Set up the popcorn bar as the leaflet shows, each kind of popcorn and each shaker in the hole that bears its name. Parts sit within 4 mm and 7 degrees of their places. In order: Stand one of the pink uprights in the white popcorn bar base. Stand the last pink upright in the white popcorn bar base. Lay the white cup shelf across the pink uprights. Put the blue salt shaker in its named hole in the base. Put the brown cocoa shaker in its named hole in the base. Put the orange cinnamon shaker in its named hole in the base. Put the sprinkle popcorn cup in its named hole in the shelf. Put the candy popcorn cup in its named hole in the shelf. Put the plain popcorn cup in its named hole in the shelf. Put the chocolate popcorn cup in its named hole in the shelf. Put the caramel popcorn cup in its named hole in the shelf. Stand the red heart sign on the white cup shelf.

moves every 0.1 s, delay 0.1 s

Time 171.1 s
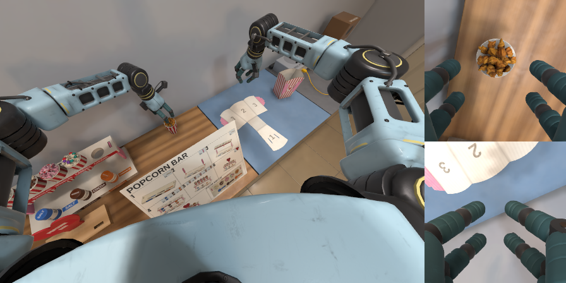C563 R535612395495597525401498488017t519483631i519517631m481517631r481483631e579553316 L442631356511599513579499439064t518540631i519460631m481460631r481540631e403556282 E487562

hold
hold
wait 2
L498500498
hold
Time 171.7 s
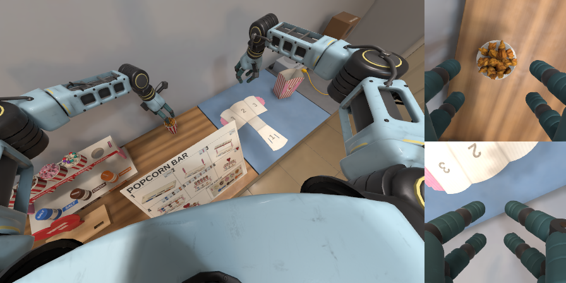C562 R535612395495597525401498488017t519483631i519517631m481517631r481483631e579553316 L442632356511598514579500439064t518540631i519460631m481460631r481540631e403556282 E487562

hold
hold
hold
L502505500
L504512502
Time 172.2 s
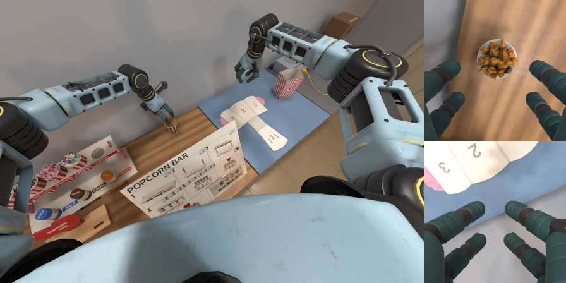C562 R535612395495597525401498488017t519483631i519517631m481517631r481483631e579553316 L441632356511598514579500439064t518540631i519460631m481460631r481540631e403556282 E487562

L505521503
L505527503
L504532502
L503535500
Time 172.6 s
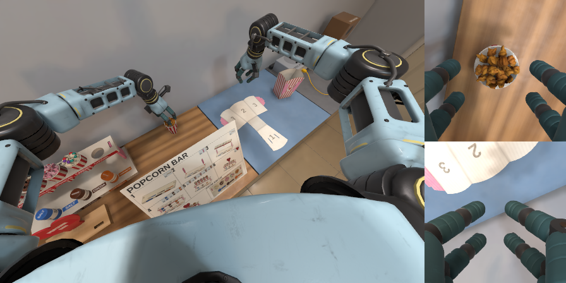C562 R535612395495597525401498488017t519483631i519517631m481517631r481483631e579553316 L443640357511599513579499439064t518540631i519460631m481460631r481540631e407561283 E487562

L502534500
L501531499
L500524499
L500517498e510508502
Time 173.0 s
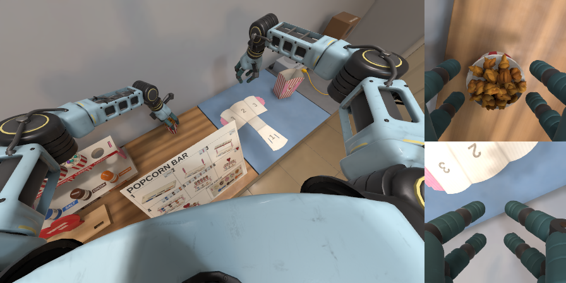C562 R535612395495597525401498488017t519483631i519517631m481517631r481483631e579553316 L444650358511599513579499439064t518540631i519460631m481460631r481540631e411567284 E487562

L499509498
hold
L499502498
hold
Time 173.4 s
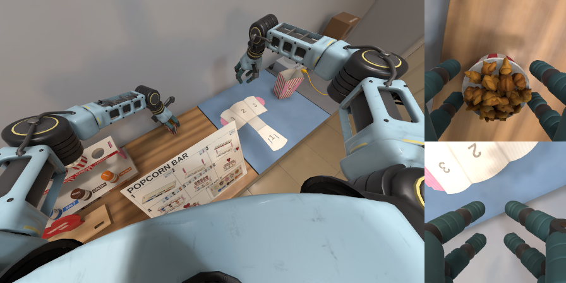C562 R535612395495597525401498488017t519483631i519517631m481517631r481483631e579553316 L444653358511598513579500439064t518540631i519460631m481460631r481540631e412568284 E487562

hold
hold
Lt500495500i500505500m500505500r500495500
hold
Lt500495500i500505500m500505500r500495500
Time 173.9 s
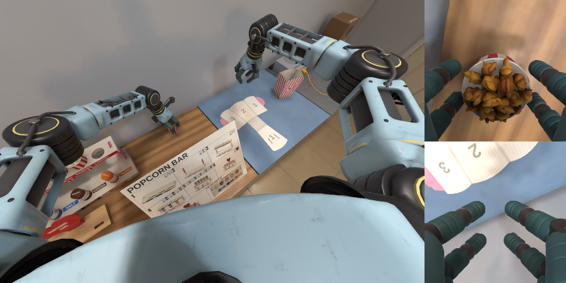C562 R535612395495597525401498488017t519483631i519517631m481517631r481483631e579553316 L444654358511598513579500439060t518537631i519462631m481462631r481538631e412568284 E487562

Lt500495500i500505500m500505500r500495500
Lt500495500i500505500m500505500r500495500
Lt500495500i500505500m500505500r500495500
Lt500495500i500505500m500505500r500495500
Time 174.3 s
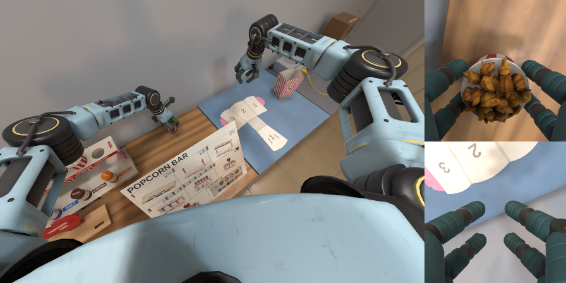C562 R535612395495597525401498488017t519483631i519517631m481517631r481483631e579553316 L444654358511598514579500439048t518531631i519467631m481467631r481533631e412568284 E487562

Lt501500500i500505500m500501500r500495500
Lt500499500i500501500m500501500r500498500
Lt500496499i500506499m500507499r500494499
Lt500492499i500511498m500512498r500489498
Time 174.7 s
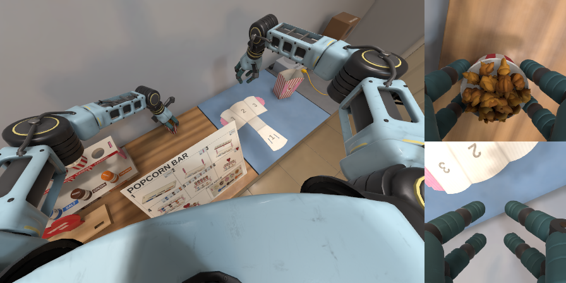C562 R535612395495597525401498488017t519483631i519517631m481517631r481483631e579553316 L444654358511598514579500439045t519530631i519469631m481468631r481531632e412568284 E487562

Lt500490498i500514497m500515497r500486497
L500497498t500491498
L500490498
L499480497r500487497
L494468494
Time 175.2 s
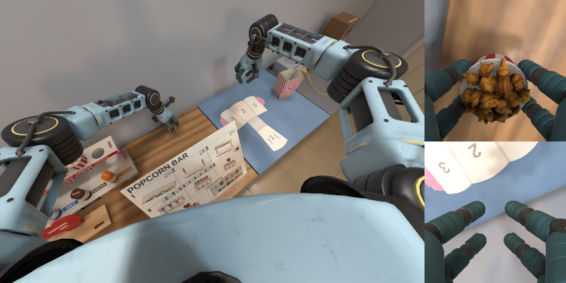C562 R535612395495597525401498488017t519483631i519517631m481517631r481483631e579553316 L444652357511598514579500439042t519528631i519470631m481470631r481529631e411567284 E487562

L487459489
L475455480
L463455471e456471475
L452459464
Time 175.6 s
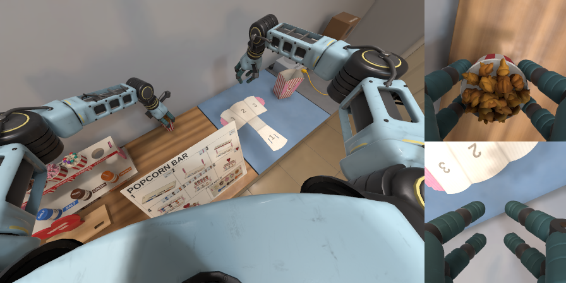C563 R535613395495597525401498488017t519483631i519517631m481517631r481483631e579553316 L439640354511598514579500439042t519528631i519470631m481470631r481529631e399559279 E487562

L446463459499501501500
L443467456
L443469455
L442469455499500500500
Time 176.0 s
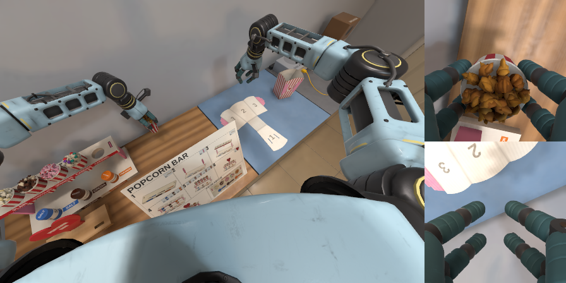C562 R535612395495597525401498488017t519483631i519517631m481517631r481483631e579553316 L425630344510598514579501438042t519528631i519470631m481470631r481529631e388553269 E487562

L442470455
Re497502501 L442470455e475489446
L442470455
L442470455
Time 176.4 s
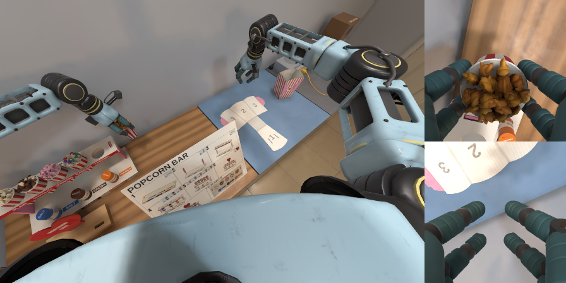C562 R535612395495597525401498488017t519483631i519517631m481517631r481483631e579553316 L406620330510598514579501438042t519528631i519470631m481470631r481529631e377550250 E487562

L443472456498500500500
L446482458
L452495462
L465511472
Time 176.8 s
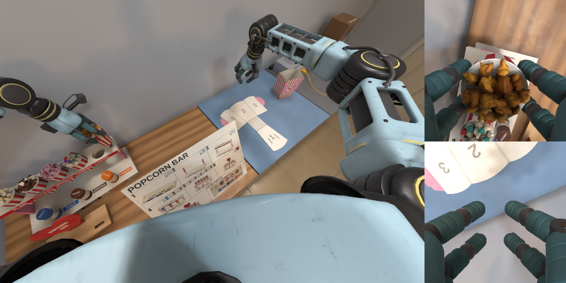C562 R535612395495597525401498488017t519483631i519517631m481517631r481483631e579553316 L388611316510599514579500438042t519528631i519470631m481470631r481529631e372549233 E487562

L478522483
L489520492
L496512496
hold
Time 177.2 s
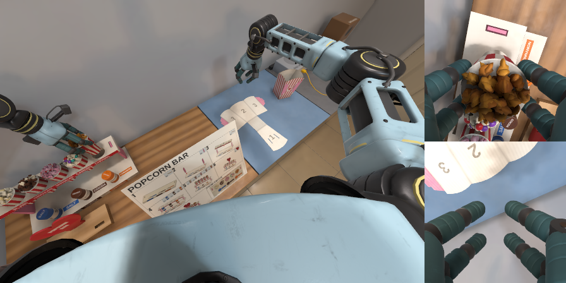C562 R535612396495597525401498488017t519483631i519517631m481517631r481483631e579553316 L379616310510599513579500438042t519528631i519470631m481470631r481529631e372550227 E487562

L501501498
hold
hold
hold
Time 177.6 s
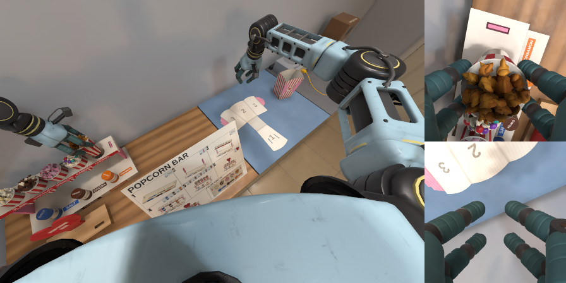C562 R535612395495597525401498488017t519483631i519517631m481517631r481483631e579553316 L379617309510599513579500438042t519528631i519470631m481470631r481529631e372550226 E487562

hold
L502499499
L503499500
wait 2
L501499499
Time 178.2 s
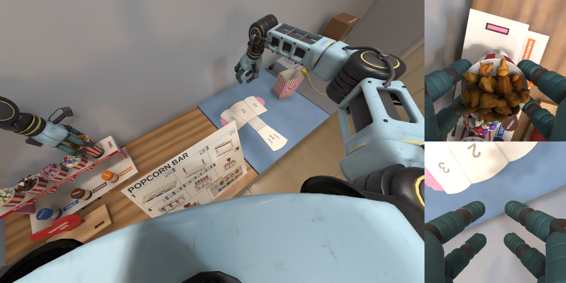C562 R535612395495597525401498488017t519483631i519517631m481517631r481483631e579553316 L379617309510599513579500438042t519528631i519470631m481470631r481529631e372550226 E487562

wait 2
L501501499
L500504498
L500512498
L500519499
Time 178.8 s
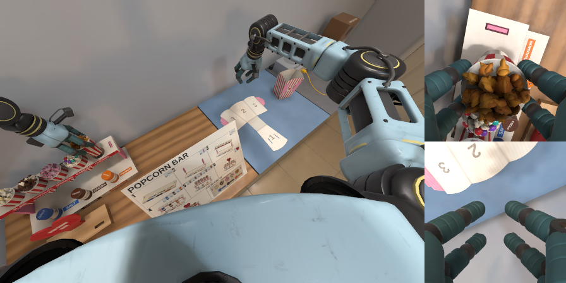C562 R535612395495597525401498488017t519483631i519517631m481517631r481483631e579553316 L379619309510599512579500438042t519528631i519470631m481470631r481529631e372551227 E487562

L501525499
L501527499
L500526499t499493499i501513497m501514497r501487497
L500523499
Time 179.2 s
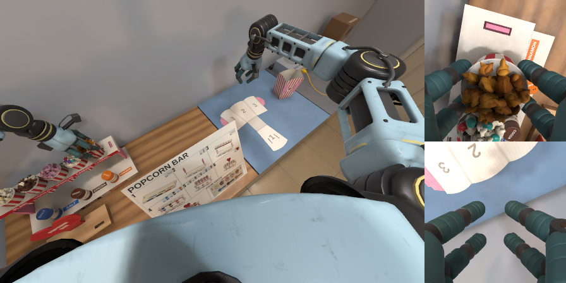C562 R535613395495597525401498488017t519483631i519517631m481517631r481483631e579553316 L379627309510599512579500438042t519528631i519470631m481470631r481529631e372552228 E487562

L501517499
L501512499
L501507499
hold
